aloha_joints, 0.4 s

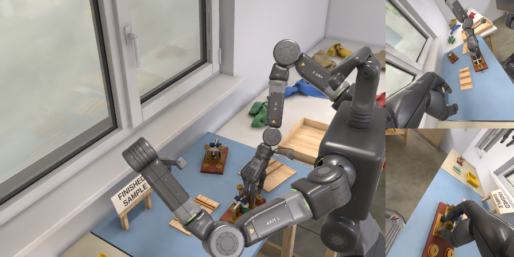R joints 120 7 -147 126 -5 -18 120, 298 14 96, -1 0 -100, 29 96 0, 16, tips 21 32 123, 24 61 125, 6 63 125, -10 42 56, -22 42 51. L joints 68 53 -22 78 97 -114 -49, 449 379 344, 0 -1 -100, -26 97 -1, 17, tips 15 -24 124, 15 -69 126, 7 -43 74, -10 -40 66, -21 -40 59. Torso joints 368. Base. Camera -118 1156 1167, 43 -72 -54, -87 -49 -4
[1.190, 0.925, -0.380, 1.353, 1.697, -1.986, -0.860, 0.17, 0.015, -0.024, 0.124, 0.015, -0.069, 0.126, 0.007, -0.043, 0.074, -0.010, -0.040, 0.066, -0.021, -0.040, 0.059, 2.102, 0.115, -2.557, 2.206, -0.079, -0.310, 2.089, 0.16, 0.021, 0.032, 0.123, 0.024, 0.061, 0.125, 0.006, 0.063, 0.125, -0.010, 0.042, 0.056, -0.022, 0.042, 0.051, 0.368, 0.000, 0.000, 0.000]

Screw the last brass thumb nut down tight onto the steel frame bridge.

[1.189, 0.924, -0.380, 1.352, 1.696, -1.984, -0.861, 0.18, 0.015, -0.024, 0.124, 0.015, -0.068, 0.126, 0.006, -0.043, 0.073, -0.010, -0.040, 0.065, -0.021, -0.040, 0.059, 1.951, 0.115, -2.347, 2.324, 0.521, -0.969, 2.108, 0.03, 0.020, 0.038, 0.122, 0.022, 0.056, 0.124, 0.006, 0.059, 0.124, -0.010, 0.043, 0.055, -0.021, 0.041, 0.051, 0.369, 0.000, 0.000, 0.000]
